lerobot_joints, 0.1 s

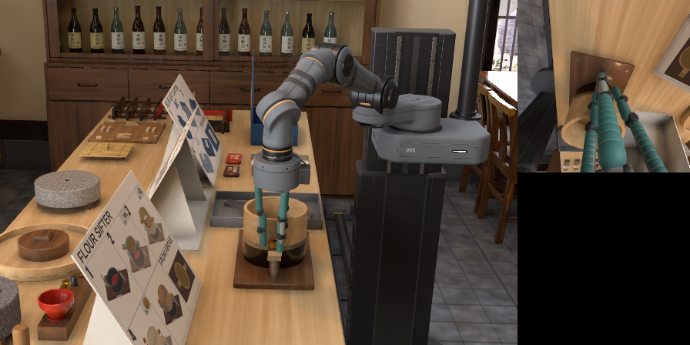R joints 57 -25 58 57 -24 79 -109, 551 -382 103, -5 0 -100, 83 -56 -4, 35. Torso joints 769. Base. Camera 2037 -394 772, -95 -2 -32, -3 100 2
{"j1.pos": 56.5, "j2.pos": -25.4, "j3.pos": 58.4, "j4.pos": 57.2, "j5.pos": -23.8, "j6.pos": 79.0, "j7.pos": -108.9, "grip.pos": 28, "t1.pos": 768.7, "forward.pos": 0.0, "left.pos": 0.0, "turn_left.pos": 0.0}

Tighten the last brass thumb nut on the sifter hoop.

{"j1.pos": 60.9, "j2.pos": -30.6, "j3.pos": 57.3, "j4.pos": 59.3, "j5.pos": -21.9, "j6.pos": 75.9, "j7.pos": -132.9, "grip.pos": 17, "t1.pos": 767.8, "forward.pos": 0.2, "left.pos": 0.0, "turn_left.pos": 0.0}
